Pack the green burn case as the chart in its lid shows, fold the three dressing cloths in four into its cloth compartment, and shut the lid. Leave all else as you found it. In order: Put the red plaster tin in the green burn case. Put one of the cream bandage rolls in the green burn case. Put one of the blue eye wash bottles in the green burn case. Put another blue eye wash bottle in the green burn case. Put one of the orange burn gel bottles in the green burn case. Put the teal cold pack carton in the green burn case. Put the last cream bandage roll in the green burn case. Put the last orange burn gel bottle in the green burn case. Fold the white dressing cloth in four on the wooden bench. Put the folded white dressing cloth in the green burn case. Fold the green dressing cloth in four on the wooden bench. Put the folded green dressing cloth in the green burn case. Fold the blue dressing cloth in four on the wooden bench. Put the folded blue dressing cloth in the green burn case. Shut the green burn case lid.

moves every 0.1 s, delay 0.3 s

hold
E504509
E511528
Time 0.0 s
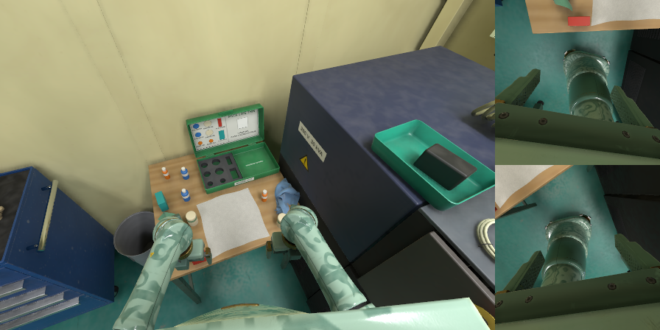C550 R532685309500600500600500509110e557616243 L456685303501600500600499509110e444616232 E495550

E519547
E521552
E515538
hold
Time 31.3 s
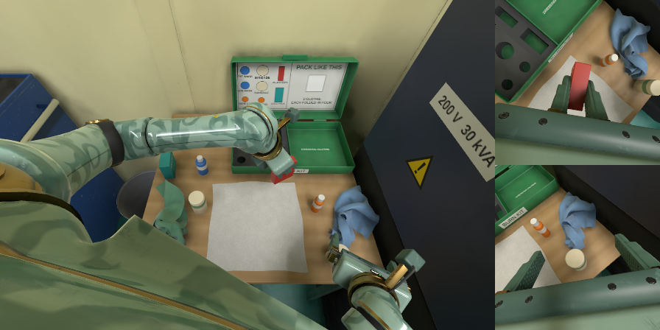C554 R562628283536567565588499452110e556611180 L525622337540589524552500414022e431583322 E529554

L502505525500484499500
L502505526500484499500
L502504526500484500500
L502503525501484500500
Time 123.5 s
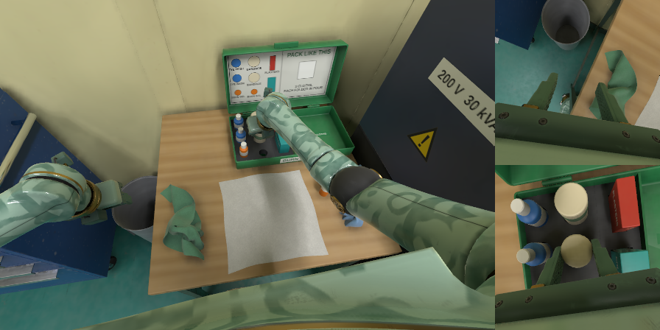C556 R511652386489588546597499524043e550593298 L419628306488594532594500534060e374574237 E489556

hold
hold
R500499499
hold
hold
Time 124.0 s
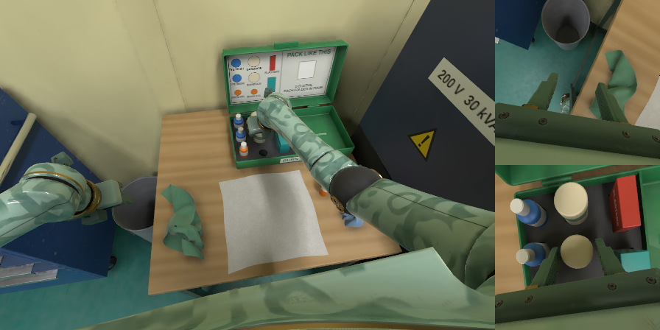C556 R511652386489588546597500524054e550593297 L419628306488594532594500534060e374574237 E489556

hold
R501497499
R501493497
R501488495
R502484494
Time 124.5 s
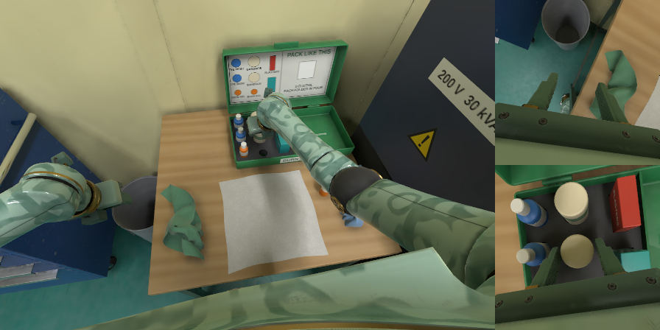C556 R511652386489588546597500524054e550593297 L419628306488594532594500534060e374574237 E489556

R503479492e509506495
R505477490
R509479486
R515482482
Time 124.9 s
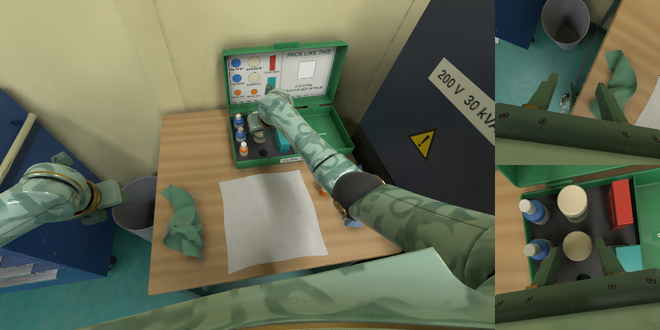C556 R512646384488588546597500524054e552595296 L419628306488594532594500534060e374574237 E489556

R522486477500500499500
R527490473
R530493470
R532494469
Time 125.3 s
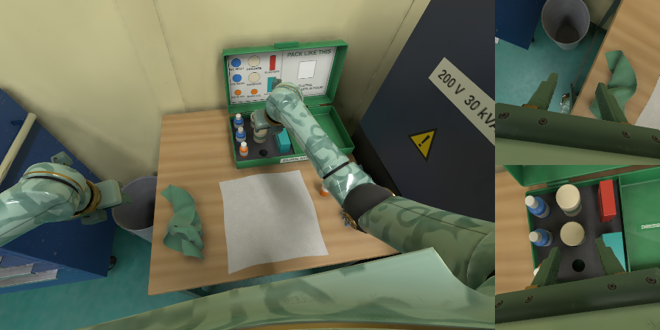C556 R516638378488588546597500524054e557599291 L419628306488594532594500534060e374574237 E489556

R533494469
R533494469
R533494469
R533494469
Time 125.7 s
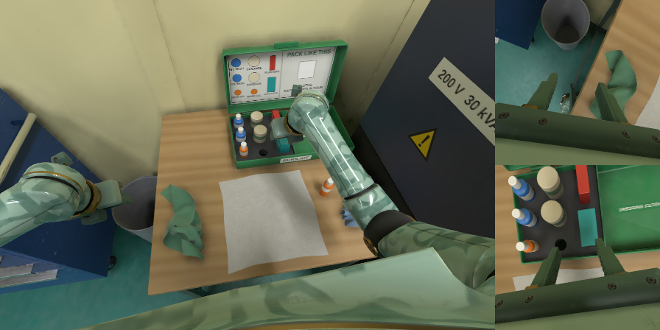C556 R529634365489588546597500524054e566605281 L419628306488594532594500534060e374574237 E489556

R532495468
R531496467499501500500
R529499465499503500500
R527502464500504500500
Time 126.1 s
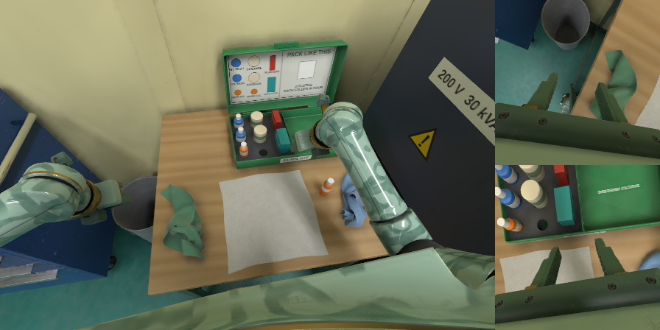C556 R544631351489588546597500524054e580608265 L419628306488594532594500534060e374574237 E489556

R524505463500504500500
R523507463499505500500
R519510469499505500500
R515513478500504500500
